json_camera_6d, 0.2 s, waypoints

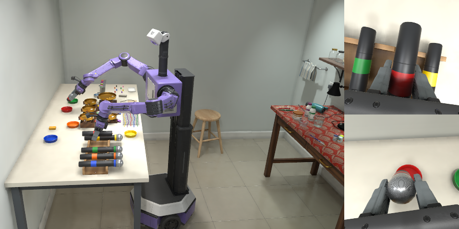R -784 -135 2486, -70 67 23, -21 -51 84, 47. L -480 138 1976, -42 85 32, -16 -42 89, 38. Base. Camera 1025, 6 -92 -39
{"right": {"position": [-0.784, -0.135, 2.486], "rotation": [-0.677, -0.540, -0.500, -0.213, -0.507, 0.835], "gripper": 0.047}, "left": {"position": [-0.480, 0.138, 1.976], "rotation": [-0.894, -0.324, -0.309, -0.158, -0.418, 0.895], "gripper": 0.038}, "base": [0.000, 0.000, 0.000]}

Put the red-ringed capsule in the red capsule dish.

{"right": {"position": [-0.793, -0.130, 2.507], "rotation": [-0.707, -0.646, -0.287, -0.010, -0.397, 0.918], "gripper": 0.037}, "left": {"position": [-0.475, 0.153, 1.979], "rotation": [-0.901, -0.331, -0.279, -0.135, -0.398, 0.908], "gripper": 0.000}, "base": [0.000, 0.000, 0.000]}
